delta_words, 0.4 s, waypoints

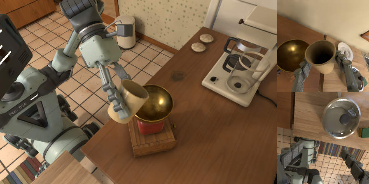R -366 422 20, 0 100 0, -63 0 -78, 116. L -29 340 218, 43 62 -66, -31 -58 -75, 63. Camera 1537, -2 80 60, 100 2 0

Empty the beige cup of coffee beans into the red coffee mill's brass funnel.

R right 0 L up 1 tipnear 2 tipleft 2 close 14
